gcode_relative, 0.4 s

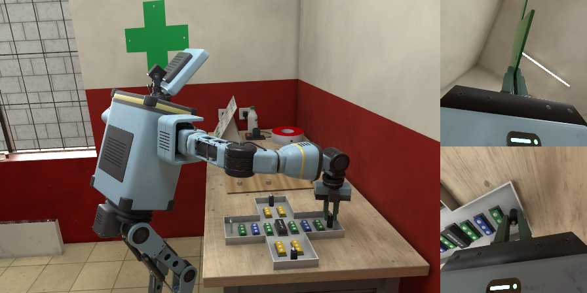R 275 -756 43, -1 0 -100, 63 -78 0, 18. L 345 343 477, 7 3 100, -87 -49 8, 4. Base. Camera -624 -1240 635, 62 72 -32, 75 -66 -5

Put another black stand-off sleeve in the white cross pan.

T1 G91 G1 X-0.1 Y0.2 Z-0.9 A-0.2 B-0.2 C0.4 S32.6
T2 G91 G1 X0.0 Y0.0 Z0.0 A0.0 B0.0 C0.0 S0.4
